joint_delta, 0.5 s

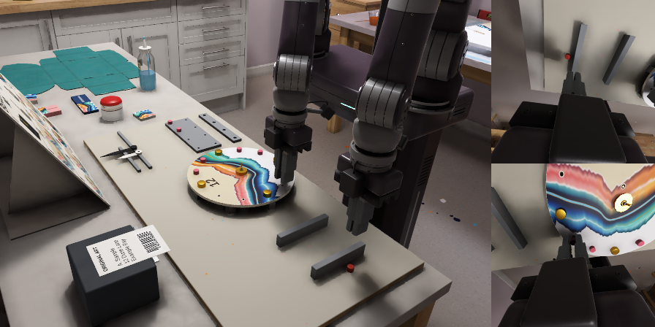R joints -45 28 33 90 0 29 45, 341 92 66, 1 1 -100, -1 -100 -1, 11. L joints 23 18 29 110 0 23 -23, 365 318 94, 1 0 -100, 0 -100 0, 3. Torso joints 715. Base. Camera 863 685 562, -50 -70 -51, -83 56 3

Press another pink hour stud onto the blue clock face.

R503511504495500490497496 L500500500500500500500504 B500500500
